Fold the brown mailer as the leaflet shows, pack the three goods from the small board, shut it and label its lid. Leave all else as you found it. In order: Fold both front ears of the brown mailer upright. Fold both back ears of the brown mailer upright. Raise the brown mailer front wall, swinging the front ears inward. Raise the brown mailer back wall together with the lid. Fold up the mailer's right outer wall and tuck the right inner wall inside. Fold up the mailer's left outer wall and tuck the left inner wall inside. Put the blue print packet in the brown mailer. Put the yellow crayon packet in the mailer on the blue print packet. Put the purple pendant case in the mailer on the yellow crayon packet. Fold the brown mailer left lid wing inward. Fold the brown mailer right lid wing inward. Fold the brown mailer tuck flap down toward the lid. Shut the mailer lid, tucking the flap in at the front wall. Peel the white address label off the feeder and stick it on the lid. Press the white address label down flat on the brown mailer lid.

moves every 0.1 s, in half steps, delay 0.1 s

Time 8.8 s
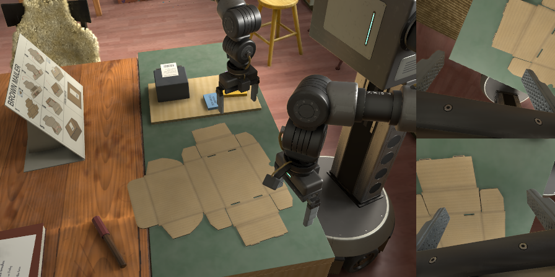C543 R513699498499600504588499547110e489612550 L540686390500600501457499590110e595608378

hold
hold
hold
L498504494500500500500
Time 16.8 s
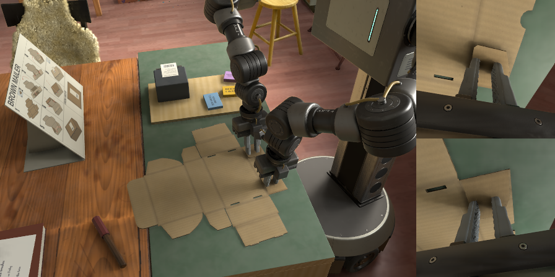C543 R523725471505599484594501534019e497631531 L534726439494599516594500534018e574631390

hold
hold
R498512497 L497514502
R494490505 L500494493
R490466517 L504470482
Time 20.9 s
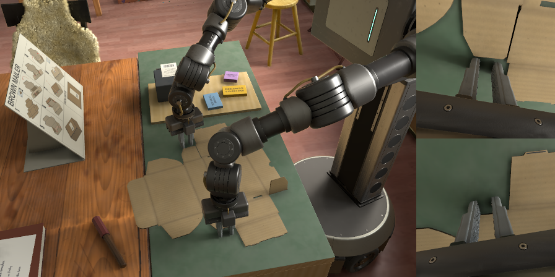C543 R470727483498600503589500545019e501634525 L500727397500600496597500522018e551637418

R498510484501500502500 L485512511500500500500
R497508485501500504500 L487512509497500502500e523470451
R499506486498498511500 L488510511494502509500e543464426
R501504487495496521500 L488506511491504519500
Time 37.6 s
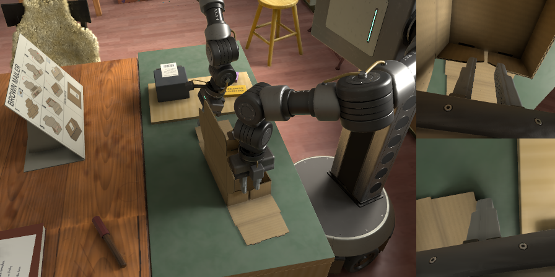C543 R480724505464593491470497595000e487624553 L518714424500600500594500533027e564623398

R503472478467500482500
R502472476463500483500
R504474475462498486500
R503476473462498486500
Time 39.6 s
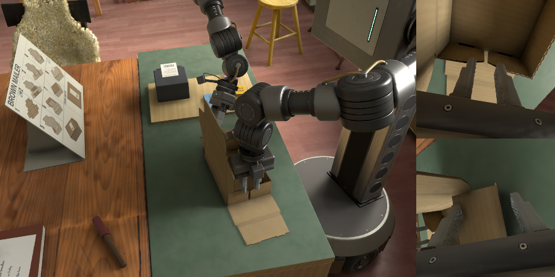C543 R490709478461571441473552581068e484634570 L518714424500600500594500533027e564623399

R508514457508504507489
R508514454508502507500
R508514457508502504500
R503512470507502502500
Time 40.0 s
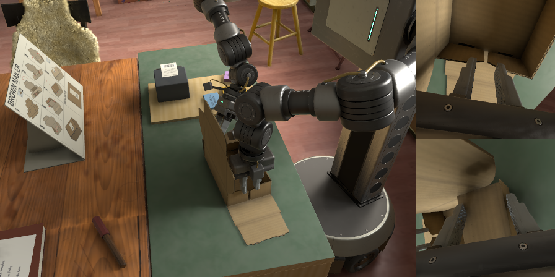C543 R493710469456571445472547584058e487633555 L518714424499600500594500533027e564623399

hold
hold
hold
R497516492515500504503
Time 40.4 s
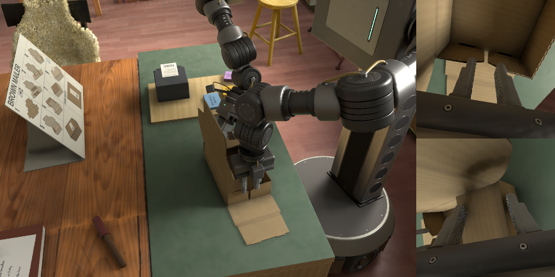C543 R494710467455572447472545585057e488633550 L518714424499600500594501533027e564623399

R498518487530500510506e533466414
R498520487537500513500e545462400
R496522488536502516497e549476402
R495528494536502516500e557488409
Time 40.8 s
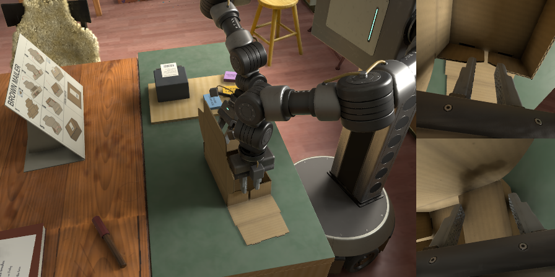C543 R494712466449577462469525592063e493630537 L518714424499600500594501533027e564623399

R493534498536500516489e556488414 L499530496
R491538502533500515500e556492424
R490536507531500515479e551500438
R489532513530500510500e550494446
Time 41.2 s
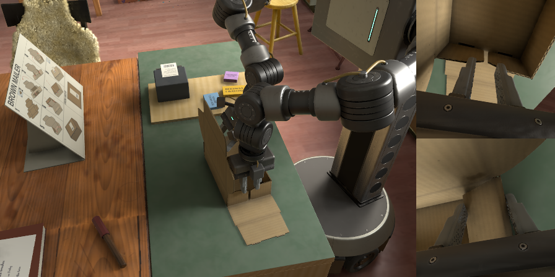C543 R494716467439577481469499595049e504630521 L518714424499600500594500533028e564623399

R490534510528500507490e546492451
R489524508518500504489e530490470
R491520504506500501490
R489518505502500499490
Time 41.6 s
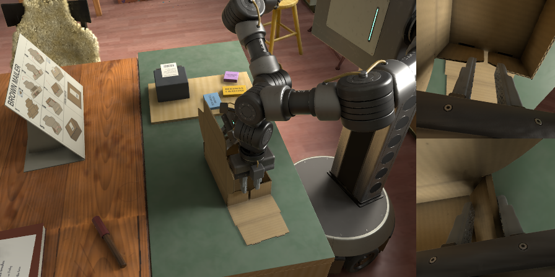C543 R493719470434575492469482593029e511630513 L518714424499600500594501533028e564623399

R491516504500500497490
R493516500492500496490
R495516494484500492490
R496518491480500490500
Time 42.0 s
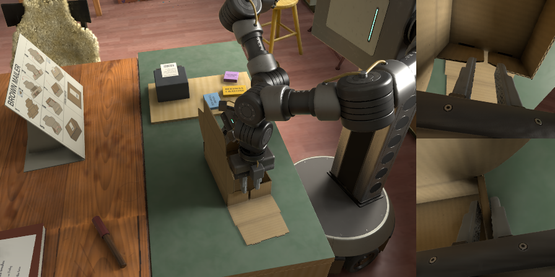C543 R492719472435575490469485594016e509629515 L518714424499600500594500533028e564623399

R496520491480502490500
R497520492487502492496
hold
hold
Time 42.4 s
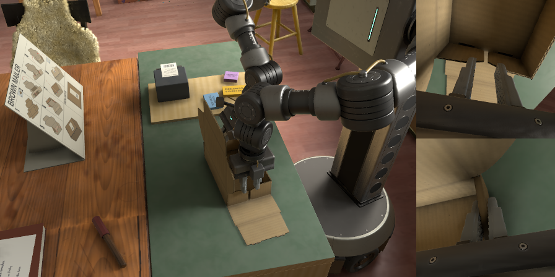C543 R492719471438576480469500595009e504629521 L518714424499600500594500533028e564623399

R495524494
R495530494
R495536494
R495542494
R495546494
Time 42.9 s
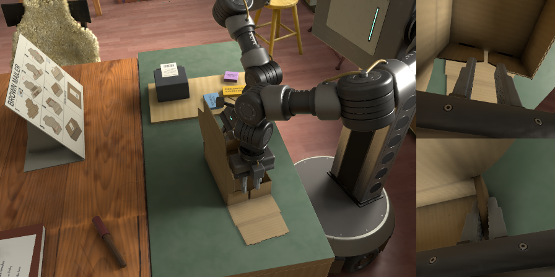C543 R492719471438576480469500595009e504629521 L518714424499600500594501533027e564623399

R495550494
R495548494
R495548494501500494505
hold
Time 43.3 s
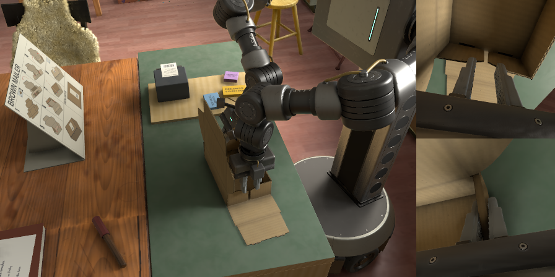C543 R492720471438575479468500595009e504630521 L518714424499600500594501533027e564623399

R495548494502500496500
R495550494 L499530496
R491544494
R489542495
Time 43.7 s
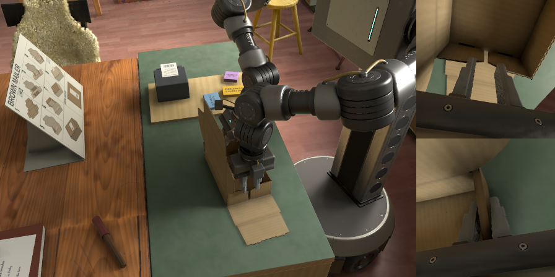C543 R493722471442579479467501594015e503631522 L518714424499600500594501533028e564623399

hold
hold
L501504494500502497500
R488538497499504513497 L504482492500508497472
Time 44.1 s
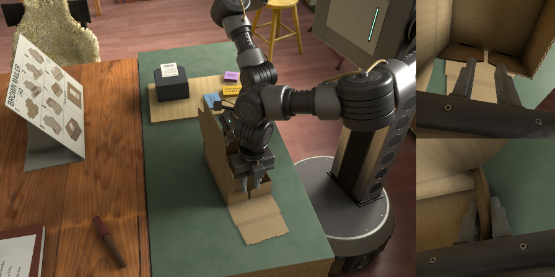C543 R493723471444580479467501594015e502631523 L518714424499600500594501533027e564623399

L510480470500526497500
L517490445500548497500
L524506425500564497500e555466453
L522516419502572499500e557470453
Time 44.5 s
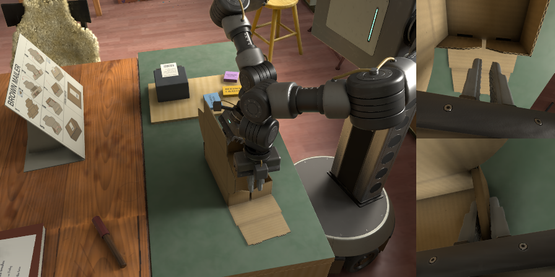C543 R493723471445581479466501594013e502631523 L522709419500600499599500514006e568619395

L514520421502576499500e550476461
L503522426500576497500e539480472
L491524430500576497500e525476484
L485526432502576499500e519482489
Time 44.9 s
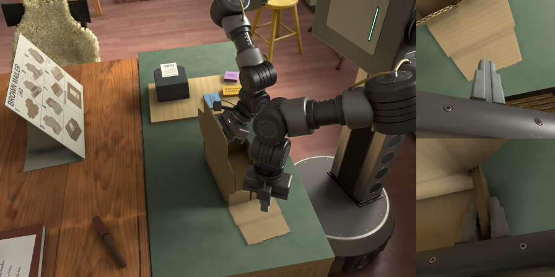C543 R493723471445581479466501594013e502630523 L526711403500600500592500461000e574617389

L481526440500572500500e518496487
L480530445499568498500e515506487
L477534455498564497500e507510492
L476538463496560498500e507506492
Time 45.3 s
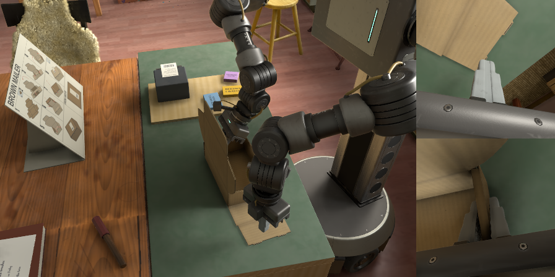C543 R493723471445581479466501594013e502631523 L524715391501600500559499419000e573619390

L476536471496552498500e508508491
L479528475498540497500e510504490
L485522483499522498500
hold
